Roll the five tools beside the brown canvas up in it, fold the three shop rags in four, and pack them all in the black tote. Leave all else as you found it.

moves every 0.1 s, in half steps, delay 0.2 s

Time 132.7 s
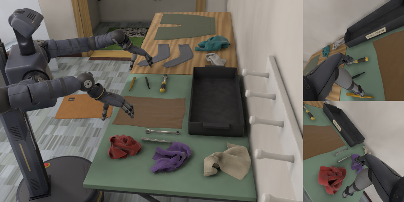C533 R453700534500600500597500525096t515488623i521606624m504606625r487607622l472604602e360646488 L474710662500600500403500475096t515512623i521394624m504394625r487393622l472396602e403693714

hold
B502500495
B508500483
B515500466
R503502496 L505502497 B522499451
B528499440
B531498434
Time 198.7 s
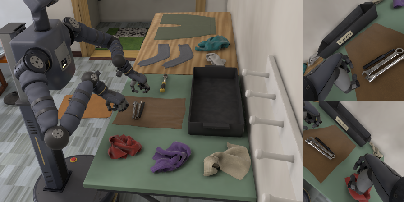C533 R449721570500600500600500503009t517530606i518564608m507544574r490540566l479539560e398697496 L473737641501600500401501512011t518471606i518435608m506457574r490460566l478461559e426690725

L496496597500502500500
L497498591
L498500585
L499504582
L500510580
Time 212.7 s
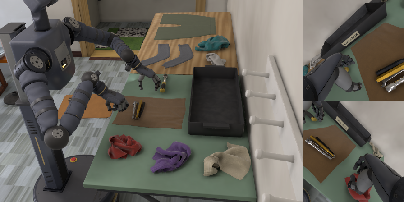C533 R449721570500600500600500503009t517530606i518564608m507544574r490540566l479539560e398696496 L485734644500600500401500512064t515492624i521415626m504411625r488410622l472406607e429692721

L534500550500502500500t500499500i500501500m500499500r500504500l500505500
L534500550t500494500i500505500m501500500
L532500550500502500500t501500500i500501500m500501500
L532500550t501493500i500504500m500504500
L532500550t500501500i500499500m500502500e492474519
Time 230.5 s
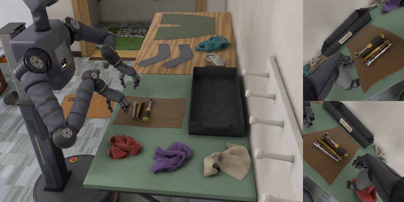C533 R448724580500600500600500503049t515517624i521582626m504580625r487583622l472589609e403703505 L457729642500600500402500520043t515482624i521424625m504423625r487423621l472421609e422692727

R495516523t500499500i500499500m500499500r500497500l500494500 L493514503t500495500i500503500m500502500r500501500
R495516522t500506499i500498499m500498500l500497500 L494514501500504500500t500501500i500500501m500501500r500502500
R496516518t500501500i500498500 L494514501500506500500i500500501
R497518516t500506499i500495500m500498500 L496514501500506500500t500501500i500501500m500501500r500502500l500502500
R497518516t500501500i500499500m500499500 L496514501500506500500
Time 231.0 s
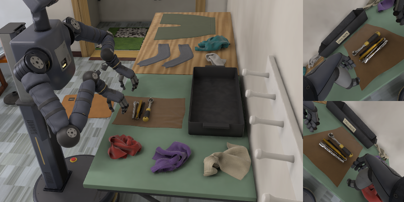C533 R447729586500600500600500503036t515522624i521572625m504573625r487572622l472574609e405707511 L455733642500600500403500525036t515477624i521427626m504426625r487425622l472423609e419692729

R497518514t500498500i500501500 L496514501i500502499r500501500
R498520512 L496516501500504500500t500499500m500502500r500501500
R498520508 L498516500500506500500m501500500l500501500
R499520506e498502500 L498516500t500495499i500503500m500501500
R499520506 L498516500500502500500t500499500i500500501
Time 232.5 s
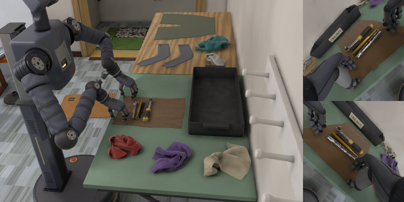C533 R445746592500600500600500503034t515522624i521571625m504571625r487572622l472574609e400713514 L454746643500600500405500532034t515478624i521429625m504428625r487428621l472426609e414694730

hold
hold
hold
R500502500 L500502500
R500504500
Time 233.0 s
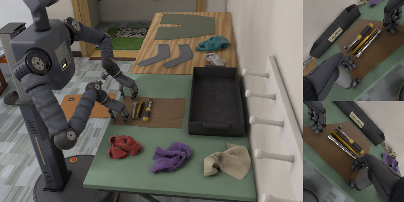C533 R445747592500600500600500503034t515522624i521571625m504571625r487572622l472574609e399713514 L454747643500600500405500532034t515478624i521429625m504428625r487428621l472426609e414694730

R500506500 L500502500
R500506500 L500502500
R500506500 L500504500
hold
Ri501501500 L500502500
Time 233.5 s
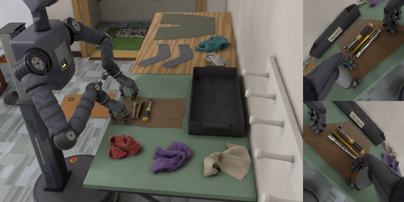C533 R446748592500600500600500503034t515522624i520571625m504571625r487572622l472574609e399713514 L454748643500600500405500532034t515478624i521429625m504428625r487428621l472426609e414694730

hold
Rt500501501
Rm500501501
Rt501501501
hold
R500506498t501502500i500498500m500499500r500498500l500498500 Lr500503500l501503500
Rt501508499m500498500r500494500l500494500 L502504500t501490498i500505499m500503499r500506500l501506500
R502504498t501515497i499494499m500496499 Lt502479495i500511498m500506499
Rt502524493i499489498m500493498r500495500l500496500 L502504498t503469489i500517495m501509497l500503500
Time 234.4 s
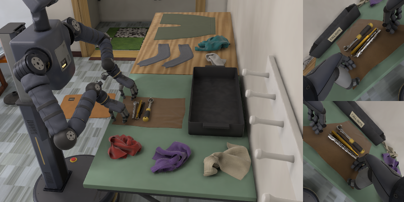C533 R445748592500600500600500503033t515523625i521571625m504571625r487571622l472573609e399713514 L454748643500600500405500532034t515477624i521429625m504428625r487430621l472428609e414695730

R504506499t503530488i499484496m500490497r500497500l500497500 L502504498t503470487i499519494m501510497r500503500l500503500
Rt502521490i500487496m500491497r500497500l501497500 L502502498t502482492i499513496m500509498r500505500l500505500
R502504500t501511495m500493498r500496500l501496500 L502500498t498520508i500494503m499498502r500502500l500501500
Rt501508497m500495499l500496500 L504502499t499516507i501495502r500504500l500503500
R502506498t501511496i500490497m501495499r500497500l500497500 L504504499t499516507i501496503m500498503r500501500l500501500
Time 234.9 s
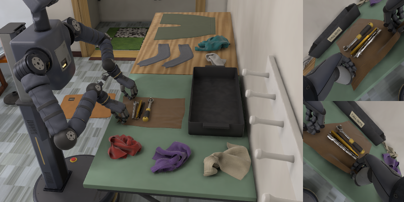C533 R446748592500600500600500503000t517547618i521561623m504562623r487564622l472566609e399713514 L454748642500600500405500532000t516449616i520442623m504441622r487437622l473435609e414695730

R504506499t501511495i499489497m501494499r500498500l500498500 L504506499t500502501i500496501m500499501r500503500l500504500
Rt502515493i499486496m500493499r500498500l500498500 L504506501t501491498i500501500m500501500
R504508499t502518491i499484495m500492498r500498500l500498500 L504506501t502479492i500508497m500505498r500503500l500503500
R504508499t503519490i500483494m500492497r500497500l500498500 L506506499t503473487i500513495m501508497
R504508499t503521488i500482493m501492497l500498500 Lt503477487i499513495m501507498r500502500l500502500
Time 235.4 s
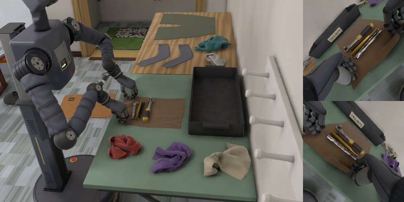C533 R447748592501600500600499503000t517547619i521561624m504560624r487560622l472561609e400713514 L455748642500600500405500532003t516458622i521442624m504439624r487440622l472439609e415695729

R504506499t503522488i499482493m500491497r500498500l500498500 L504504499t503483491i499512496m500504499r500502500
L504504499t500513506i500498502m499499503
R504506499i498481493r500499500l500499500 L504504499t500509506i500499502m499500503r500505500l500505500
R504506499t503523487i499480492m501491496r500498500l500499500 L504506499t500506504i500500502m500501502r500505500l500506500
R504506499l500499500 L504506499t501499501i500501501m500503501r500505500l500506500
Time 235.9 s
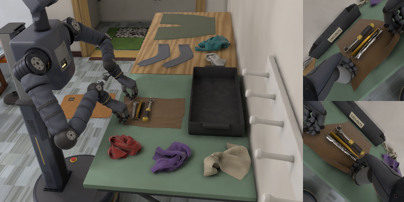C533 R448748592501600500600499503000t517548619i521561625m503558624r487557622l472558609e400713514 L456748642501600500405500532000t514455622i521445624m504445624r487443622l472441609e415695729

R504504499l500499500 L504506499t501497501i500502501m500504501r500505500l500506500
Li500503500m500504500r500505500
L502506500t501495500i500504500m500505500
R502506498i499479492 L502506500i500505500m500505500
Rl500499500 Li500506499
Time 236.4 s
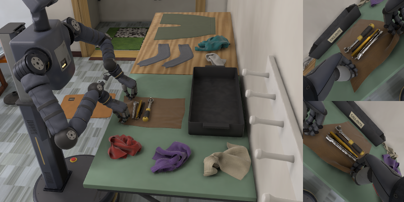C533 R448748592500600500600500503000t517548620i520561625m504557624r487555622l472557609e400713514 L457748642500600500405500532000t514457625i521447625m504449626r487452622l472450610e415695729

Rt503524487 Lt501489496i500505498m501503498
R500506498m501491496r500499500 Lt503473490i499512495m501506497
Rt504524486 Lt505460480i498519490m501509494
Rt504524486i501478491 L502500500t506458477i497518491m501511494
L502498500t505470485i498513494m501506496r500498500l500498500
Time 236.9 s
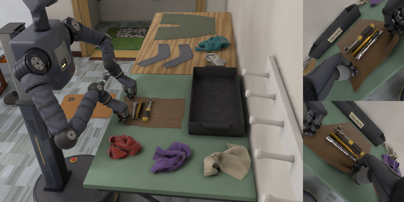C533 R448748592501600500600499503000t516548620i518561626m504557624r487554622l472556609e400713514 L456748642500600500405500532000t514456625i522450625m504453625r487453622l472451610e415695729

L502496500498498500500t503490495i499508497m501502498r500497500l500497500
L500492500498496498500t501512500i500493500m500492500r500492500l502494499
L498490500498496498500t501507501i498501499m500497500r500497500l500497500
L496492499498496498500t500513501i500494499m500489501r500492500l500490500
L496496501t500506501i499498500m500496501r500496500l499495500
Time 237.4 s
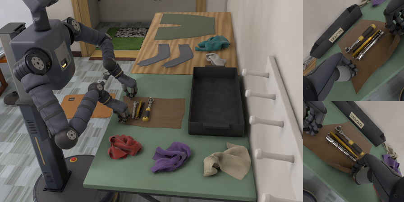C533 R449748593501600500600499503000t516548620i517561625m504557624r487554622l472556609e400713514 L457747642501600499405501530000t515455623i522445626m504449625r487447622l473446609e415695729

L493498503500496498500t500512500i500490500m500489500r500489500l501493500
L493502505499496496500t500503500i499497500m500497500r500496500l500497500
L493504503499496496500t500510500i500491500m500491500r500490500l500490500
L494504501498496498500t500511500i500489500m500490500r500490500l500488500
L496504501r500491500
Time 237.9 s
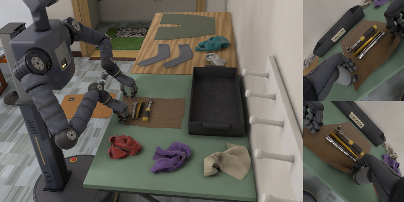C533 R449748592501600500600499503000t516548620i517561625m504557624r487554622l472556609e400713514 L455746643504600498404505526017t515469625i521437626m504437626r487437622l472436609e413696730

L498506500r500495500l500495500
L500508500l500498500
L500508500
L500508500
L500508500
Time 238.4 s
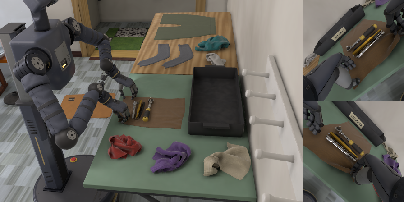C533 R449748592501600500600499503000t516548620i517561625m504557624r487554622l472556609e400713514 L454747643505600498403505525036t515478624i521427626m504428626r487427622l473426609e412696730

hold
Lt501501500
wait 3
L502506500
Lt502501501
L502504500
hold
L500506500500500498500
hold
L500504500
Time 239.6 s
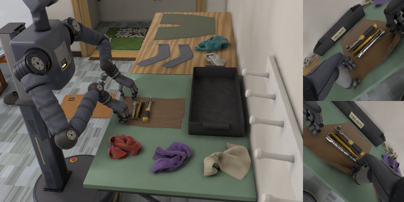C533 R449748592501600500600499503000t516548620i517561625m504557624r487554622l472556609e400713514 L454748643504600498403505525036t515479625i521427626m504428626r487427622l473425609e412696730

hold
L500506500
Lt501501500
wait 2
L502506498t501497500i500502500m500501500r500507500l500506500
Lt501492498i500505499m500503499
Lt500495499i500503499m500502499l500505500
L504504499t501485497i499508498m501505499r500502500l500503500
Lt500499500i500501500m501500500r500501500
